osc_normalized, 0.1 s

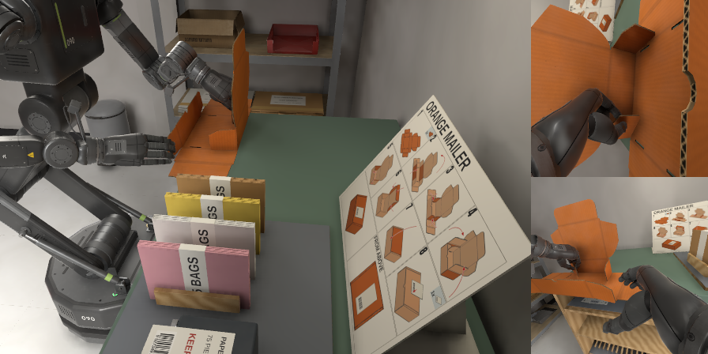R 325 -199 868, 27 75 -61, 95 -9 32, 86, tips 15 -3 125, 21 97 125, 4 98 125, -13 97 122, -28 98 105. L 493 65 866, 46 37 -81, -72 69 -9, 0, tips 16 -40 122, 17 -52 123, 7 -45 62, -10 -43 56, -22 -41 51. Base. Camera 699 -1024 1370, -8 82 -56, 99 11 1

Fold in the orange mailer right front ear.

[-0.065, 0.058, -0.026, 0.050, -0.012, -0.110, -0.63, 0.000, 0.000, 0.000, 0.000, -0.013, -0.001, 0.000, -0.008, 0.000, 0.000, -0.013, 0.000, 0.003, -0.012, 0.007, -0.003, 0.002, 0.002, 0.000, 0.000, 0.000, 1.00, 0.000, 0.000, 0.000, 0.000, 0.000, 0.000, 0.000, 0.000, 0.000, 0.000, 0.000, 0.000, 0.000, 0.000, 0.000, 0.000, 0.000, 0.000]
